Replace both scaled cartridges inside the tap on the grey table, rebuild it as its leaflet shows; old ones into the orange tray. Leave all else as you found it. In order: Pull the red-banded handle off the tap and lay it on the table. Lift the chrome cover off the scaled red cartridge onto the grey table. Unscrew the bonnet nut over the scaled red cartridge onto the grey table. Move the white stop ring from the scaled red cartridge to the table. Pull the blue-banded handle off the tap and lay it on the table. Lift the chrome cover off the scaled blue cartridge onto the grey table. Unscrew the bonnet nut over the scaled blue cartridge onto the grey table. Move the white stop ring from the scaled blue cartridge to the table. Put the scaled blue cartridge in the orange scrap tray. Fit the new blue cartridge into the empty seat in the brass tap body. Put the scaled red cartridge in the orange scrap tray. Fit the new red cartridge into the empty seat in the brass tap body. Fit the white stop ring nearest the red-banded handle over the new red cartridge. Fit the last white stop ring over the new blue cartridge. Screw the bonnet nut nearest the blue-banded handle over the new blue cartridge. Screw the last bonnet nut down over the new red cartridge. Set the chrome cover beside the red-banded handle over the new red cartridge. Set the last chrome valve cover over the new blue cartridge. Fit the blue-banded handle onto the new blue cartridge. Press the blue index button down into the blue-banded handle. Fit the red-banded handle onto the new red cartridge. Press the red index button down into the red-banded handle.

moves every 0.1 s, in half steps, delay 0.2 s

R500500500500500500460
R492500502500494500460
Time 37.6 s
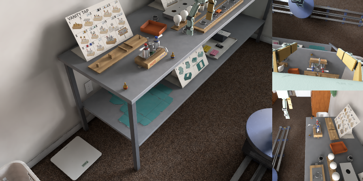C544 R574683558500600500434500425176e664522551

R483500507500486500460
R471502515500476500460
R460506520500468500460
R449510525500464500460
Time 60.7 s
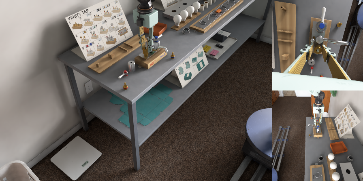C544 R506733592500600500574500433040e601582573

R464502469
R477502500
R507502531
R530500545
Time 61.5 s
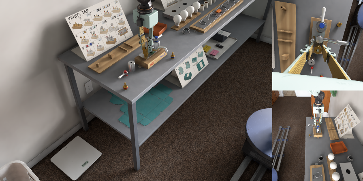C544 R506733592500600500574500433040e601582573

R464502469
R477502500
R507500531
R532498545
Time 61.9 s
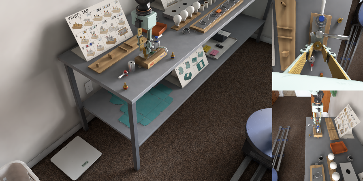C544 R501733586500600501574501433040e600584569

R536498531
R523498501
R495500468
R467500453
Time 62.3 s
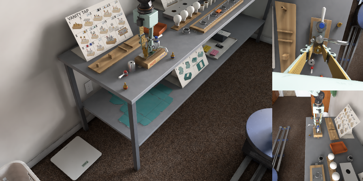C544 R506733592500600500574500433040e602582572

R463502467
R477502500
R508502533
R532500545
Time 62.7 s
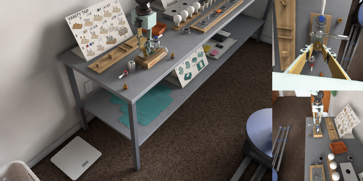C544 R501733586500600501574500433040e599585569

R534498532
R523498501
R495498468
R468500455
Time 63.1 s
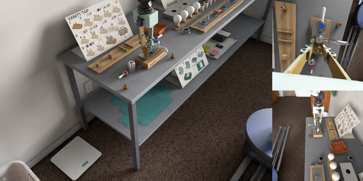C544 R506733592500600500574500433040e601582573

R464502469
R477502499
R505500532
R531498547
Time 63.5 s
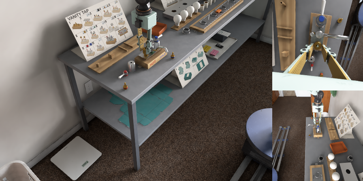C544 R502733586500600501574500433040e599584569

R526498540
hold
R496498507
hold
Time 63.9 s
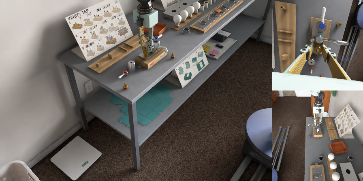C544 R505733592500600500574500433041e601583573

R497498505
R505498496
R510498485
R492500465
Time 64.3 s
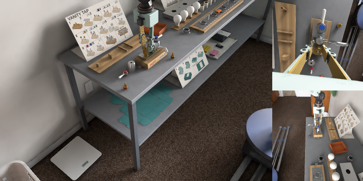C544 R506733592501600500575499434041e601583573

R468500455500500500500
R464502469
R477502500
R505502532
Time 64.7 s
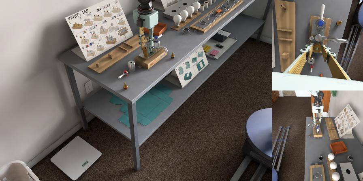C544 R503733588499600501574501433041e601583570

R532500545
R537498533
R523498501
R493500469
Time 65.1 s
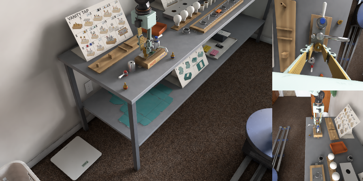C544 R504733590501600500574499433041e600584572

R467500453
R464500469
R476502497
R499502519
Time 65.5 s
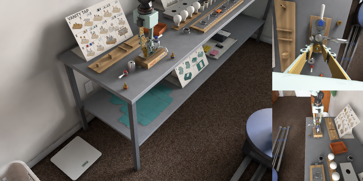C544 R503733588499600500574500433041e601583570

R515500523
R518498518
R510498507501500502488
R504498501
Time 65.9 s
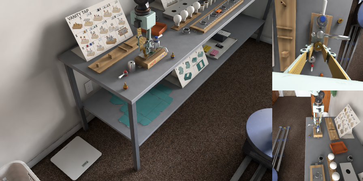C544 R502733588501600500575499433041e599585570

hold
hold
hold
hold
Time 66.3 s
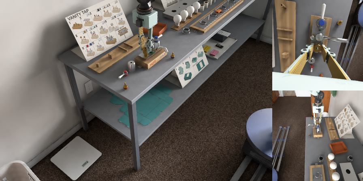C544 R504733589500600500574500433037e601583571

R500500500500500500490
R500498500
R500494500
hold
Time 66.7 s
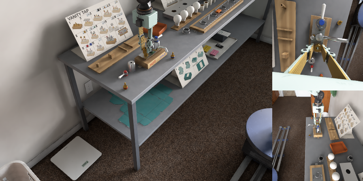C544 R504733589500600500574500433036e601583571

hold
R500498500
R500500500500500500510
R500502500500500500504
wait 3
R500500500
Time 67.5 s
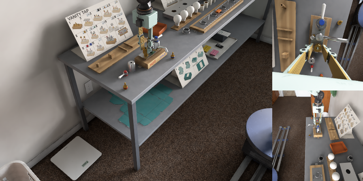C544 R504733589500600500574500433047e601583571

R499500496
R495500483
R488500472
R481500485
R485500506
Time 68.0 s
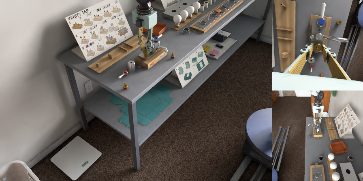C544 R503733588500600500574500433041e600583570

R508500533
R533500547
R534498532
R523498500
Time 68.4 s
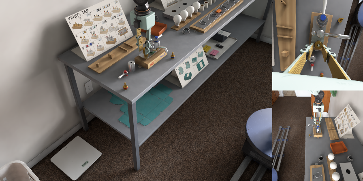C544 R502733588501600500574499433041e599585570

R492500467
R468500455
R464502471
R478502502
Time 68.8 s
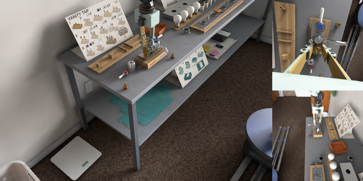C544 R505732590499600500574501433041e602581572

R506502534
R532500545
R536498531
R526498503
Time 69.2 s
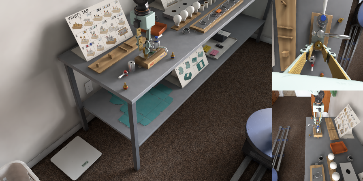C544 R502733588501600500574500433041e599585570

R503500480
R483500478
R481502485
R488502495499498498488
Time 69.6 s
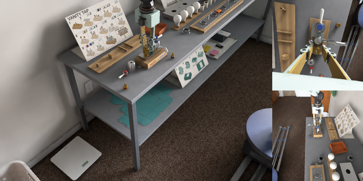C544 R506733591499600500574501433041e602581572

hold
hold
hold
hold
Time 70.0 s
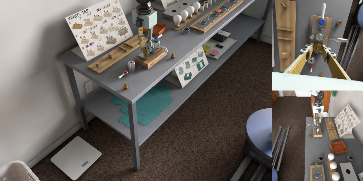C544 R504733589500600500575500434039e600583571

hold
hold
R500496500500500500490
R500494500
R500494500
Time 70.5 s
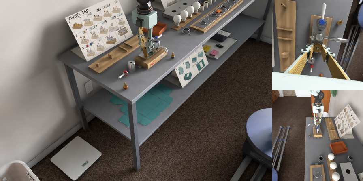C544 R504733589500600500575500434036e601583571

hold
hold
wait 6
R500484500
R500464500
